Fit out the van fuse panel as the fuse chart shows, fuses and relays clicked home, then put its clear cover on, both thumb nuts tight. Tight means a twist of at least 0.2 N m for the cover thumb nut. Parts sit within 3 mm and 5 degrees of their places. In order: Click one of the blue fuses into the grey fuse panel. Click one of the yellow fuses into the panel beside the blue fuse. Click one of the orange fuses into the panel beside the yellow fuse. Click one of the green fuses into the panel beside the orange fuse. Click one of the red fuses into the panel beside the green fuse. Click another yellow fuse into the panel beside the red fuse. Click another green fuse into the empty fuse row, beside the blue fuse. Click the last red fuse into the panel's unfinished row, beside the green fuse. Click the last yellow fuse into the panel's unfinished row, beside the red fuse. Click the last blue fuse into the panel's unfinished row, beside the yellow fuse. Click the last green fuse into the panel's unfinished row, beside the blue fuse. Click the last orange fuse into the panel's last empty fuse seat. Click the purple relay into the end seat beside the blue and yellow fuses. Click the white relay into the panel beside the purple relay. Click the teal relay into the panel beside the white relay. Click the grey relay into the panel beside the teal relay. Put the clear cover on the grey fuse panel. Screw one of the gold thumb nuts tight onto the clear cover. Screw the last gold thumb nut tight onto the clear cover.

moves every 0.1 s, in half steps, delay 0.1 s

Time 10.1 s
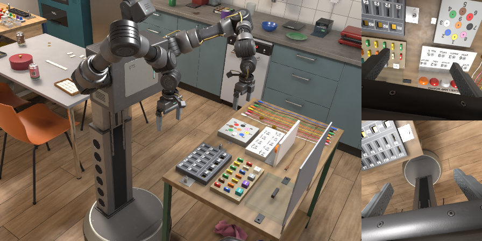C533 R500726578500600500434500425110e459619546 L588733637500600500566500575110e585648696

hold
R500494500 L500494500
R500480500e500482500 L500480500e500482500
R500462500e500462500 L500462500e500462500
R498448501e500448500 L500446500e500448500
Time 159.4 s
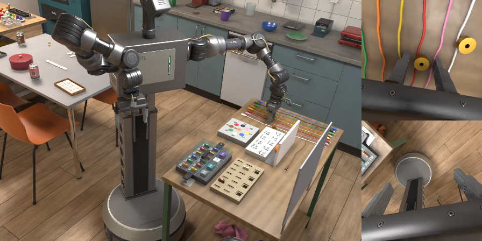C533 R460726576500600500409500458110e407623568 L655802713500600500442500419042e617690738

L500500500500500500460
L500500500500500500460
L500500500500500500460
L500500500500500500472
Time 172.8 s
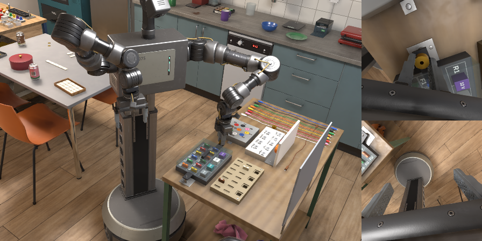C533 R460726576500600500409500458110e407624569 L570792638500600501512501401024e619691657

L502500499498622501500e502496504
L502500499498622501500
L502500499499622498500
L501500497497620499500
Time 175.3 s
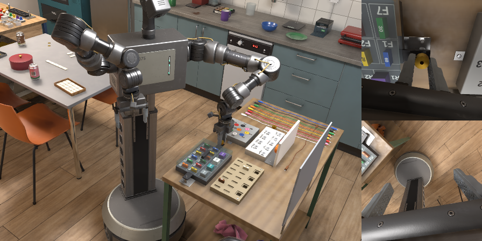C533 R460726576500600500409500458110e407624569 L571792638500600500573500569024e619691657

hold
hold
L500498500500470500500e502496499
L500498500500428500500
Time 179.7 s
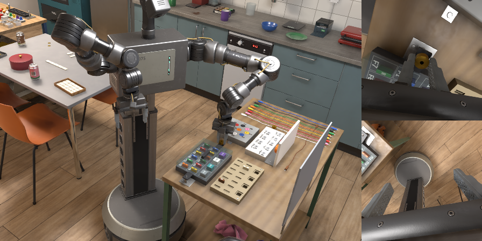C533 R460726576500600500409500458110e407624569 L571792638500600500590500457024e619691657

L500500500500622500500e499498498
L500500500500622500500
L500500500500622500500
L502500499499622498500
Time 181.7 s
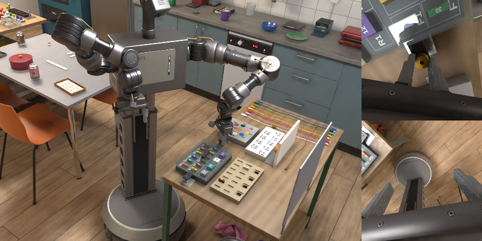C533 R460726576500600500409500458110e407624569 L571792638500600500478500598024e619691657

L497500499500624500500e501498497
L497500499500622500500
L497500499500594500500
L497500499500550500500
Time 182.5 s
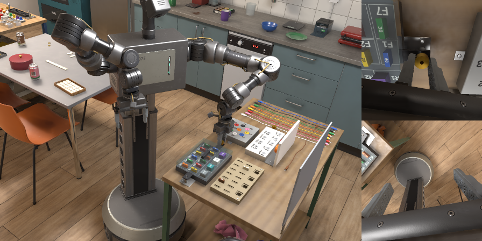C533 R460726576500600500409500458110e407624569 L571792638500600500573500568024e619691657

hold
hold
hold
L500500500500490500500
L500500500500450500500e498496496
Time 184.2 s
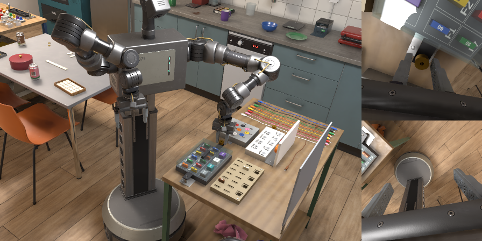C533 R460726576500600500409500458110e407624569 L571792637500600500402500517034e619691657

L500500500500380500500
L500498500500378500500
L500500500500378500500e502498499
L500500500500376500500
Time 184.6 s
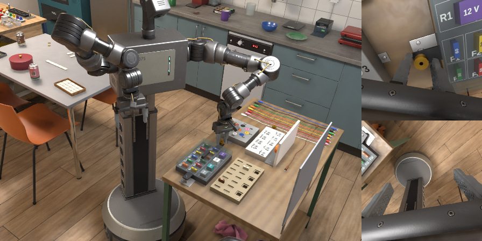C533 R460726576500600500409500458110e407624569 L571792638500600500419500441034e619691657

L500500500500378500500
L500500500500378500500e499500498
L500500500500378500500
L500498500500378500500
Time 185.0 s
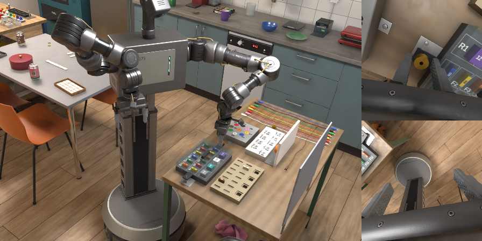C533 R460726576500600500409500458110e407623569 L571792638500600500487500401034e619691657

L498500501501378502500e500498500
L498500501501378502500
L500500500500378500500
L500498500500378500500
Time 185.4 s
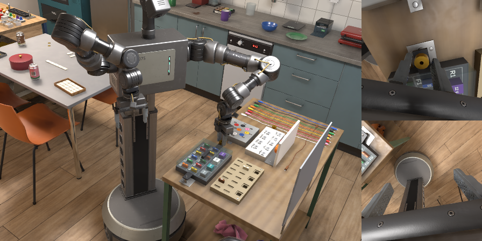C533 R460726576500600500409500458110e407624569 L570792638500600500563500422034e619691657

L500500500500378500500e502498499
L500500500501376502500
L500500500500388500500
L500500500500428500500
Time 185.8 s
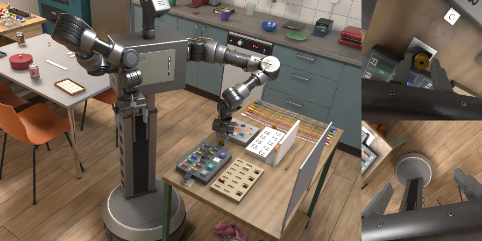C533 R460726576500600500409500458110e407624569 L571792638500600500598500483034e619691657

L500500500500468500500
hold
L500498500500500500466
hold
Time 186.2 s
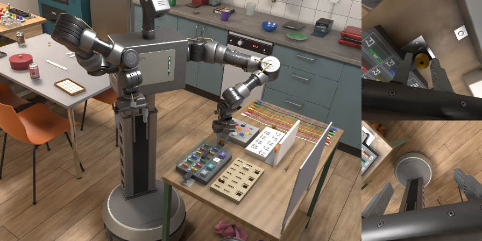C533 R460726576500600500409500458110e407624569 L571792638500600500599500515034e620691657

hold
hold
hold
hold
L500500500500510500500
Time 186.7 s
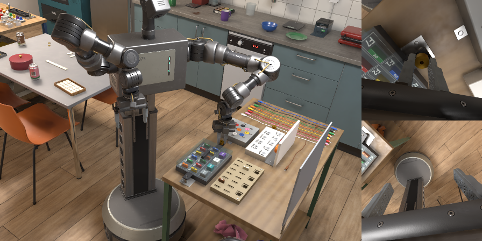C533 R460726576500600500409500458110e407624569 L571792638500600500599500515024e620691657

L500500500500550500500e499496498
L500500500500592500500
L500500500500616500500
L500500500500622500500e499498498
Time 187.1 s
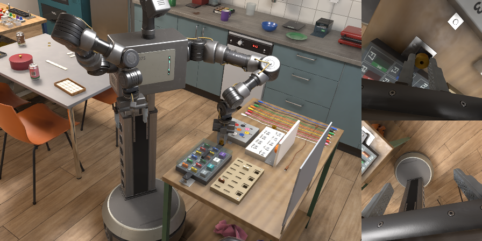C533 R460726576500600500409500458110e407624569 L571792638500600500594500466024e619691657

L500500500500622500500
L500500500500622500500
L500500500500622500500e496500497
L500500500500622500500
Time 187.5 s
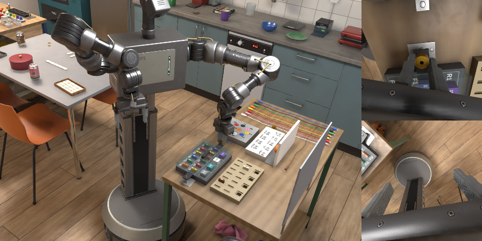C533 R460726576500600500409500458110e407624569 L570792638500600500540501409024e619691657

L502500499499622498500
L502500499499622498500e502500499
L502500499500622500500
L502500499498622501500e498494501
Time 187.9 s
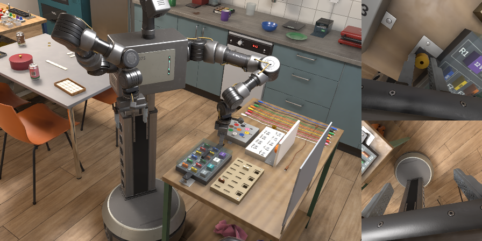C533 R460726576500600500409500458110e407624569 L570792638500600501462500407024e619691657

L501500497498622501500
L501500497497622499500
L501500497497622499500
L501500497498622501500e503516514
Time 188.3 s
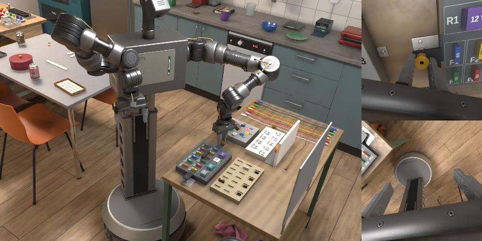C533 R460726576500600500409500458110e407624569 L571792638500600500407500464024e619691657

L501500497500622500500
L501500497500622500500
L499500498498624501500
L499500498498624501500
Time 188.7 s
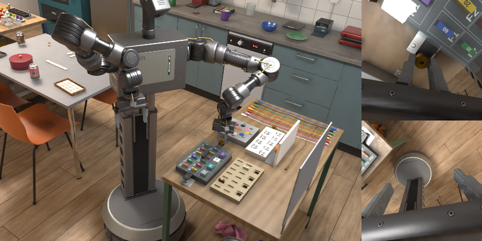C533 R460726576500600500409500458110e407623569 L571792638500600500406500533024e620693658

L499500498500624500500
L499500498500622500500e499500498
L499500498500622500500
L499500498500622500500e501496497
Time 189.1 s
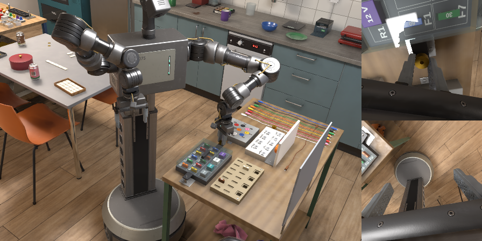C533 R460726576500600500409500458110e407624569 L571792638500600500469500595024e620694659

L499500498498622501500
L497500499498622501500
L497500499498620501500e497498499
L497500499498612501500
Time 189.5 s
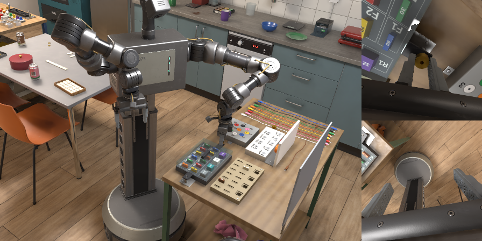C533 R460726576500600500409500458110e407624569 L571792638500600500547500588024e620694659

L497500499498574501500
L497500499500534500500
hold
hold
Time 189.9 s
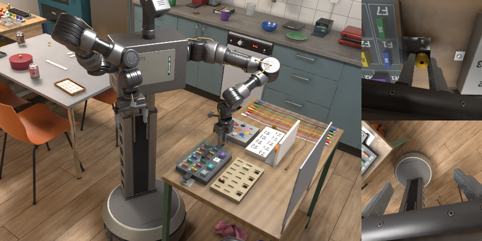C533 R460726576500600500409500458110e407624569 L571792638500600500573500568024e620693658

L498500501500498500510
hold
hold
L500500500
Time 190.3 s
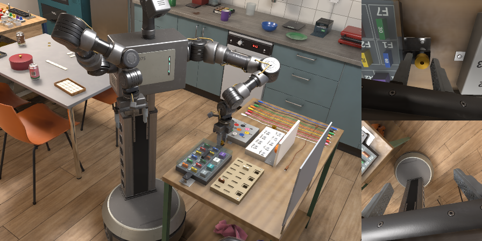C533 R460726576500600500409500458110e407624569 L570792638500600500573500568034e620693658

hold
L500500500500472500500
L500500500500428500500
L500500500500394500500
L500500500500380500500e503498501
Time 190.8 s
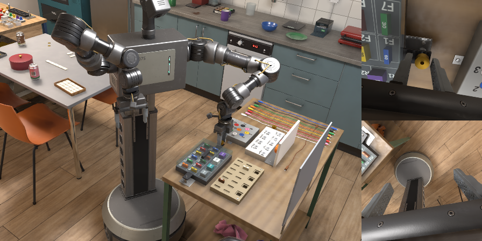C533 R460726576500600500409500458110e407624569 L571792638500600500550500587034e620694659

L500500500500378500500
L500500500500378500500
L500500500500378500500e500500500
L500500500500380500500
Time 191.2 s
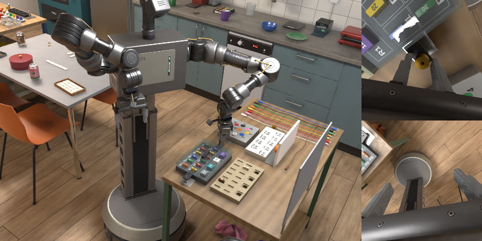C533 R460726576500600500409500458110e407624569 L571792638500600500472500596034e620694659

L500500500500380500500
L498500501500378500500e502498499
L500500500500378500500
L500500500500378500500
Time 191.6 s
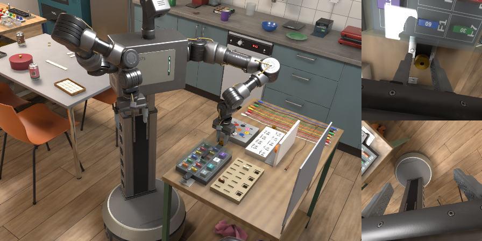C533 R460726576500600500409500458110e407624569 L571792638500600500411500546034e620694659

L500500500500376500500e499498498
L498500501500378500500
L500498500500378500500
L500500500500378500500
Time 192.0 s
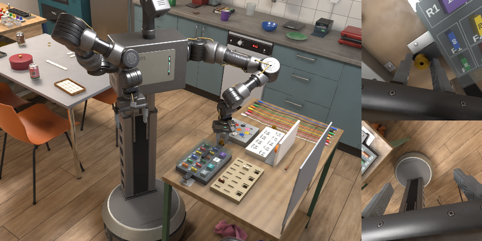C533 R460726576500600500409500458110e407624569 L571792638500600500405500467034e620694658

L500500500500378500500e502498499
L500500500500378500500
L500498500500378500500
L498498501500380500500e502498499
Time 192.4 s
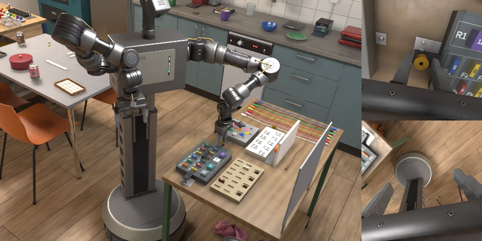C533 R460726576500600500409500458110e407624569 L571792638500600500450500413034e620694658

L498500501501378502500
L500500500501376502500
L500500500500378500500e502498499
L501500502500378500500
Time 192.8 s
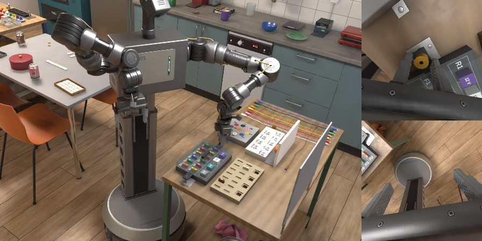C533 R460726576500600500409500458110e407623569 L571792637499600500537500407034e620694659

L500500500500378500500
L500500500501376502500e501498502
L500500500501376502500
L500500500500380500500
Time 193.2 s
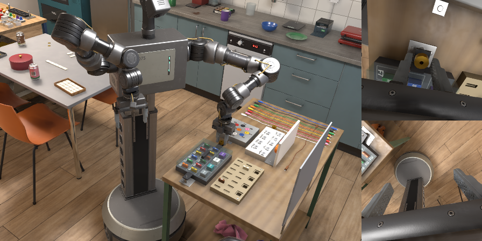C533 R460726576500600500409500458110e407624569 L571792638500600500589500454034e620694659

L500500500500408500500
L498500501500450500500
hold
L500500500500498500466
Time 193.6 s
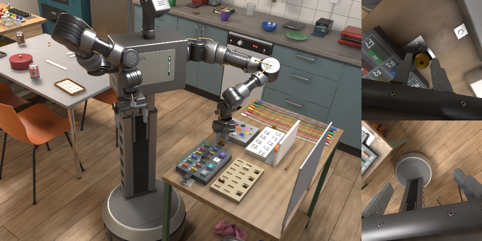C533 R460726576500600500409500458110e407624569 L571792638500600500599500514034e620694659

L500500500
hold
hold
hold
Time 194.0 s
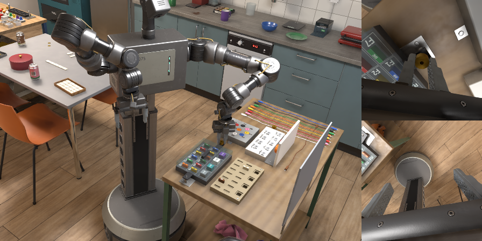C533 R460726576500600500409500458110e407624569 L571792638500600500599500515023e620694659

L500500500500526500500
L500500500500568500500e499496498
L500500500500600500500
L500500500500612500500
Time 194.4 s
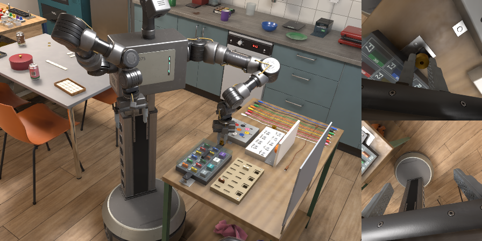C533 R460726576500600500409500458110e407624569 L571792638500600500599500487023e620694659

L500500500500614500500
L500500500499616498500e496496493
L500500500499616498500
L500500500499616498500
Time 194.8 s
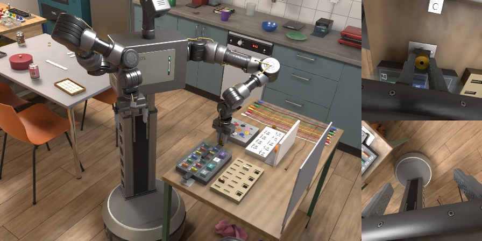C533 R460726576500600500409500458110e407624569 L570792638499600500564501423023e620693658

L500500500499614498500
L502500499499614498500
L502500499499614498500e501498497
L502500499499616498500
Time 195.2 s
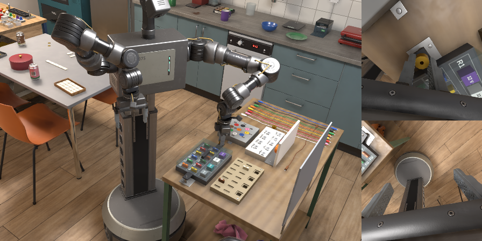C533 R460726576500600500409500458110e407624569 L570792638500600501493500400023e620694659

L502500499497616499500
L501500497497614499500e500496500
L501500497498614501500
L501500497498616501500
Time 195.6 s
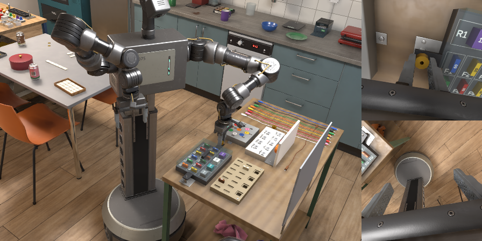C533 R460726576500600500409500458110e407623569 L570793638500600500426500433023e620693658

L501500497498616501500
L501500497498614501500
L501500497498614501500e501496502
L499500498498614501500
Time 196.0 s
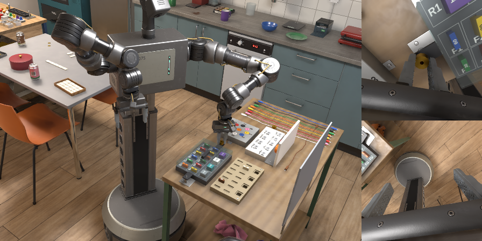C533 R460726576500600500409500458110e407624569 L571793638500600500400500503023e620694659

L499500498498614501500
L499500498498614501500
L499500498498600501500
L499500498498576501500e500494500
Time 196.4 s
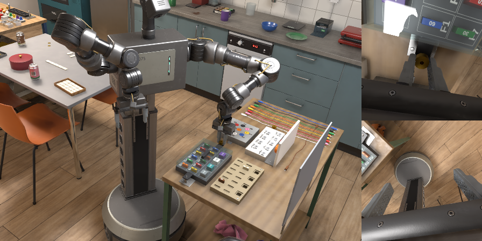C533 R460726576500600500409500458110e407624569 L571793638500600500429500570023e620694659

L499500498498554501500
L499500498500544500500
L499500498500544500500
L499500498498544501500
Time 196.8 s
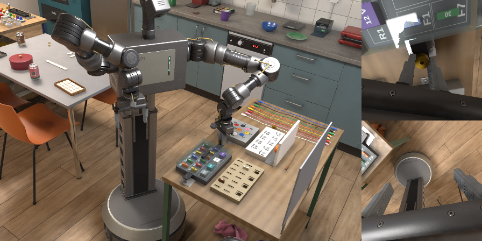C533 R460726576500600500409500458110e407624569 L571793638500600500456500590023e620693658

L499500498498544501500
L499500498500546500500
L497500499500540500500
L497500499500528500500
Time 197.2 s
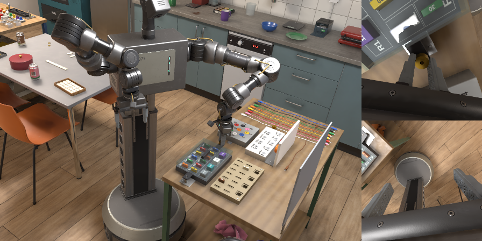C533 R460726576500600500409500458110e407624569 L571793638500600500484500599023e620694659

L500500500500488500500
hold
hold
hold
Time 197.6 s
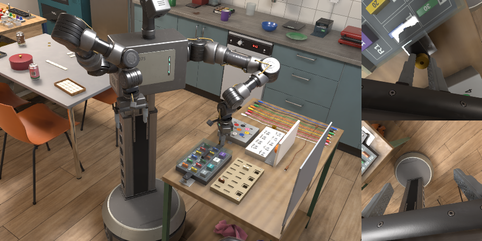C533 R460726576500600500409500458110e407624569 L571793638500600500486500599023e620694659

hold
L500500500500496500519
hold
hold
L500500500500498500500
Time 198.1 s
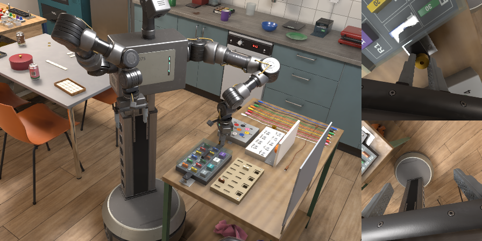C533 R460726576500600500409500458110e407624569 L571793638500600500485500599023e620694659

hold
hold
L505486504
L514462509
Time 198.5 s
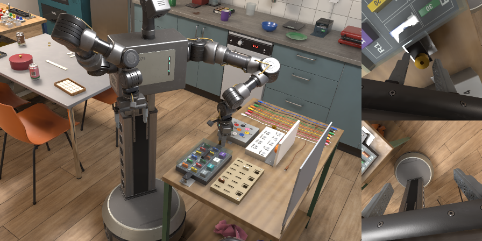C533 R460726576500600500409500458110e407624569 L571793638500600500485500599042e620694659

L537454523500482500500
L567470546500450500500
L590490563500424500500e536486642
L603500570500414500500e527490655
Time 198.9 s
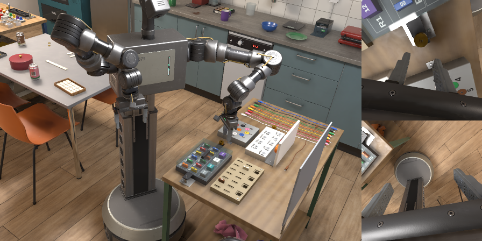C533 R460727576500600500409500458110e407624569 L579786644500600500465500594042e624689670

L604500569500410500500e514494655
L602500569500410500500e501498648
L599500568502412499500
L602500569502412499500
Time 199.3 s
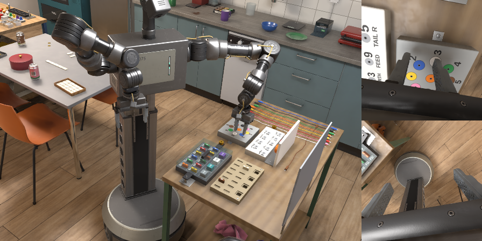C533 R460726576500600500409500458110e407624569 L599786657499600500419499558042e627688700

L602500569501412497500
L602500569499412498500
L602500569499412498500
L602500569500412500500
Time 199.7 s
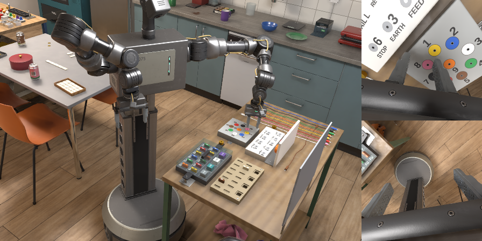C533 R460726576500600500409500458110e407624569 L621786672499600500400499495042e621690727

L602500569502412499500
L602500569502412499500
L602500569502412499500
L601500567500412500500
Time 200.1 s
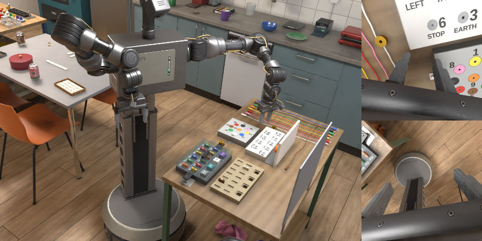C533 R460726576500600500409500458110e407624569 L638786684499600500416499446042e618690734

L588510560501428497500
L565526542501462497500
L540530524
hold
